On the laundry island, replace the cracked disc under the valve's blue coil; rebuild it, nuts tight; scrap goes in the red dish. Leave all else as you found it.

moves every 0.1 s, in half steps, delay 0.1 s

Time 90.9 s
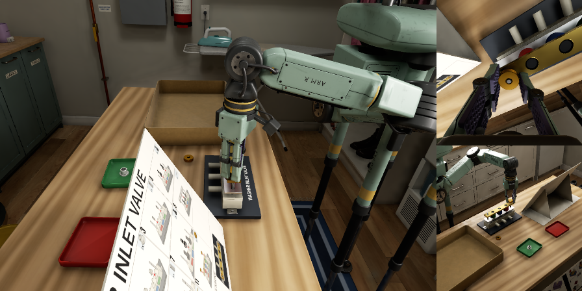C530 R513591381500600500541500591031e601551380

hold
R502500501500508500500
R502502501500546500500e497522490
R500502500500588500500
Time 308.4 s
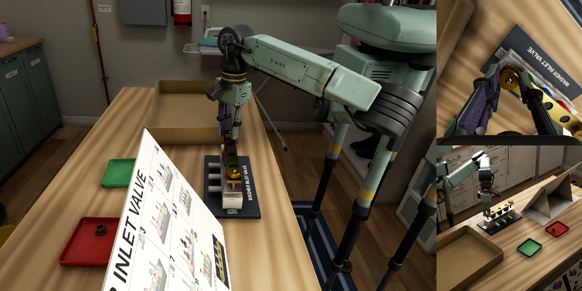C530 R512592427500600500566500425027e587552381

hold
R499500502500546500500
R499500502500592500500e486526492
R499500502500614500500e487522493
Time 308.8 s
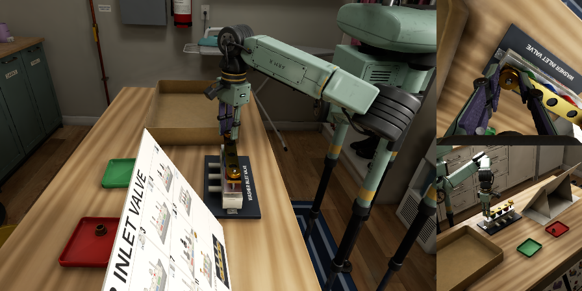C530 R512592427500600500549500413027e586554380

R499500502500616500500e496506499
R499500502500614500500e503492502
R499500502500616500500e500500500
R502500501500614500500e500500500
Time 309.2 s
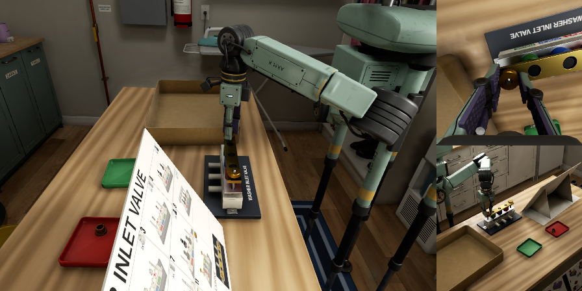C530 R512592427500600500478500403027e585555380

R502500501500614500500e496506499
R502500501500614500500e497502500
R502500501498614499500e499498502
R502500501498594499500e500494503
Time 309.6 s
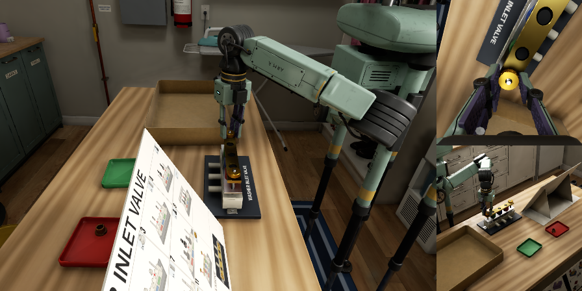C530 R512592427500600500408500460027e585556379

R502500501501576498500e497502500
R502500501501564498500e503492502
R502500501501560498500
R502500501498546499500e496502499
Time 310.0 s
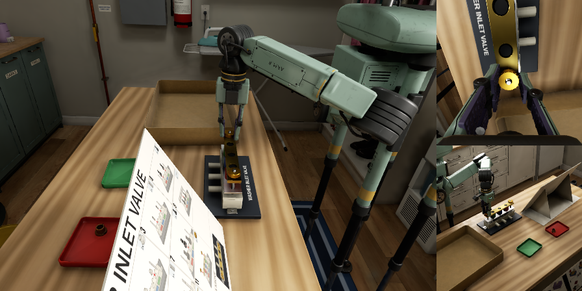C530 R512592427500600500401500513027e585555380

R501500498498530499500
R501500498500522500500
R501500498501522498500e500502500
R501500498501522498500e505488504
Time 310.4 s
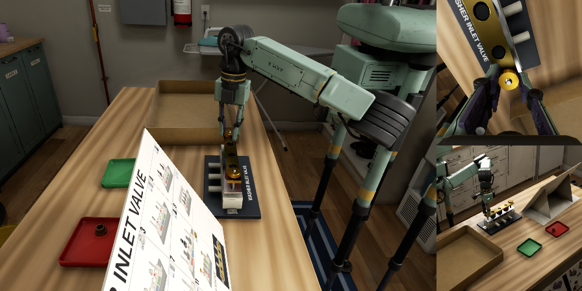C530 R512592427500600500406500535027e584557379

R502500501500520500500e506484505
R502500501498520499500
R501500498498522499500
R501500498500522500500
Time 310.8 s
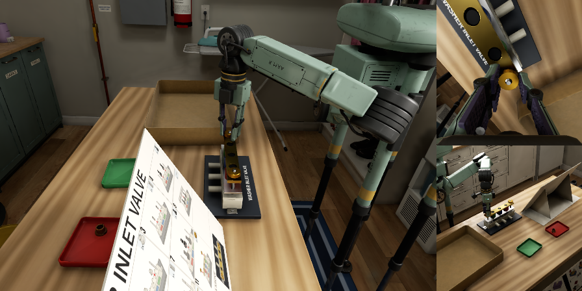C530 R512592427500600500411500546027e585555380

R501500498500522500500
R501500498500522500500
R501500498500522500500
R501500498500522500500e503494502
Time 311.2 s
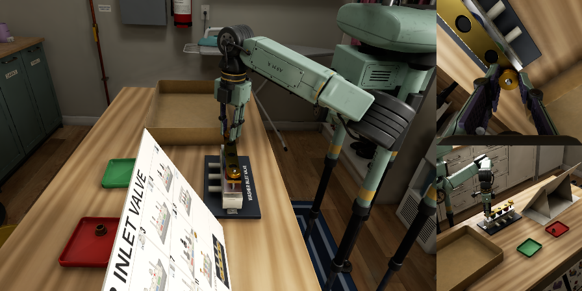C530 R512593427500600500420500560027e584557379

R501500498500522500500e508482506
R501500498500522500500e508482506
R501500498498522499500
R501500498498522499500
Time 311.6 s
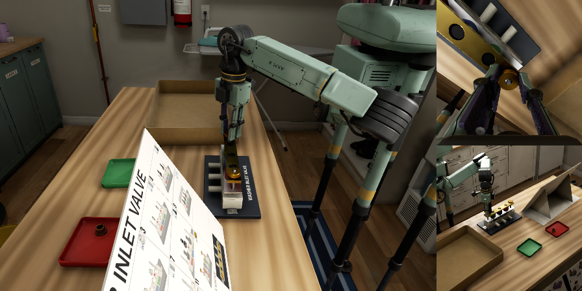C530 R512593427500600500431500572027e585555380

R501500498500522500500
R501498498500522500500
R501498498500522500500
R501498498500522500500
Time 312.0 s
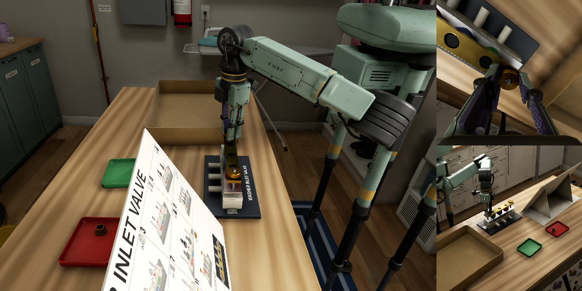C530 R512593427500600500442500582027e584557379

R501498498500522500500e500494503
R501498498498522499500e509482504
R500498497498524499500e509482504
R500498497500538500500
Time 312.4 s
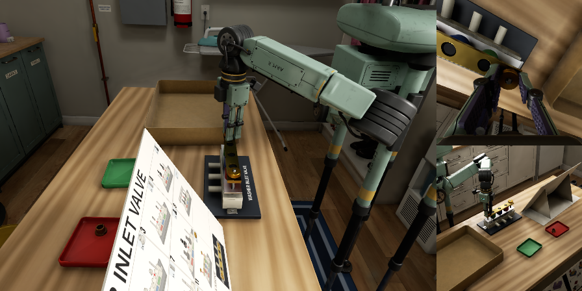C530 R512593427500600500453500589027e585556379

R498498499500554500500e494512495
R498498499499562502500e502496501
R497500498499560502500e502496501
R497498498499548502500
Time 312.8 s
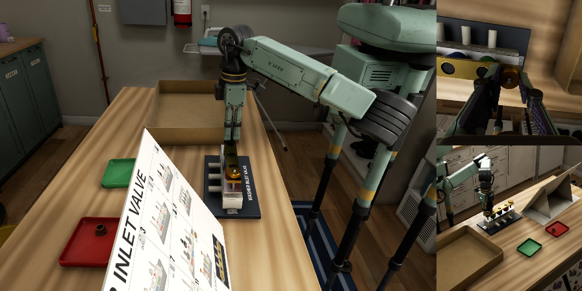C530 R512593427501600500491500600026e585556379

R500500500500486500500
hold
hold
hold
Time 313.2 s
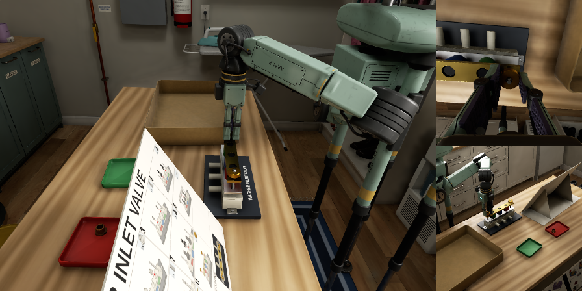C530 R512593427501600500491500600026e585555380

hold
R500500500500522500500
R500500500500542500513
R500500500500536500500
R499500502500516500500
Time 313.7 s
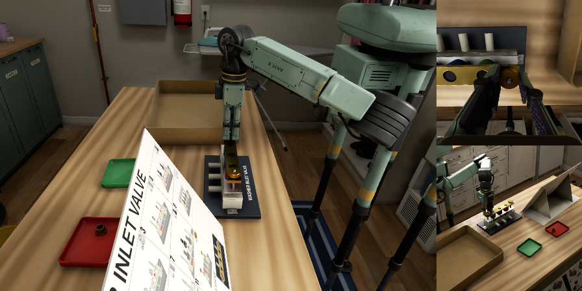C530 R512593427501600500504500600027e584557379

hold
R500496500
R501480498
R501460498500500503540
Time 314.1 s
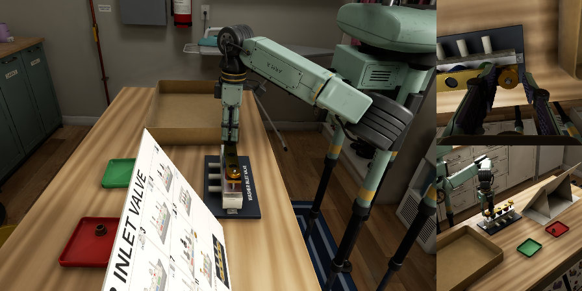C530 R512592427501600500511500599040e583558379

R508454489500496503500
R519460474500490500500
R537470452500486500500
R551480436500484500500e580486498
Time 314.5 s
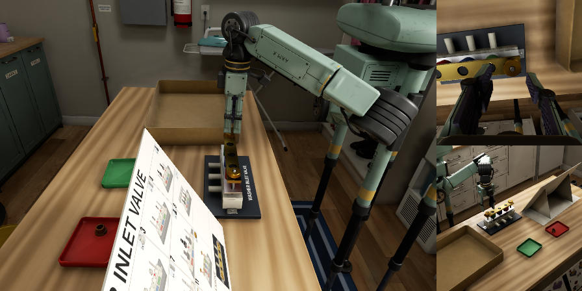C530 R514584424500600500508500600055e586555379

R559488424500482500500e601480504
R558492426498482499500e590490505
R548494441501484498500e565504502
R531494461501488498500
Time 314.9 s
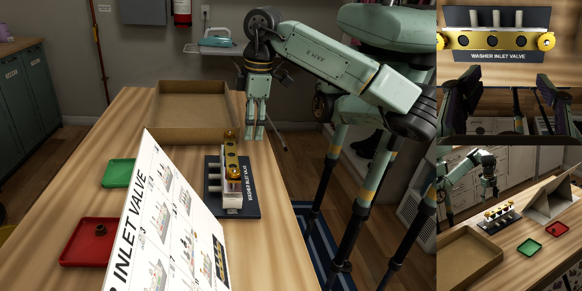C530 R524581412499600500497500600080e604553379

R515496479498492499500
R506500492
hold
hold
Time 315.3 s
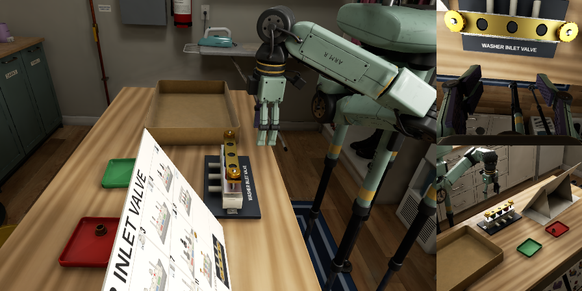C530 R530580404500600500490500599080e610554380

hold
hold
hold
hold
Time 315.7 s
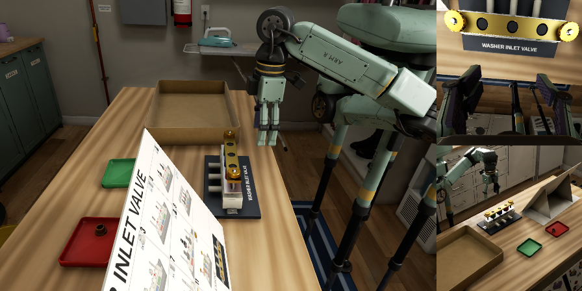C530 R530580404500600500490500599080e610554380

hold
hold
hold
hold
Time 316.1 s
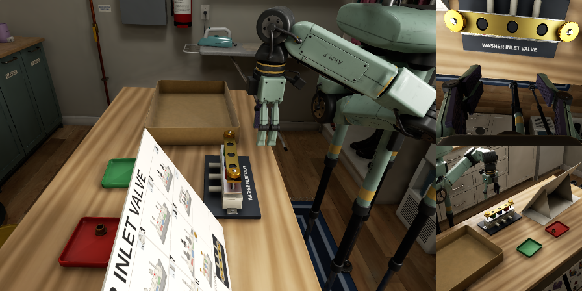C530 R530580404500600500490500599080e610554380

done
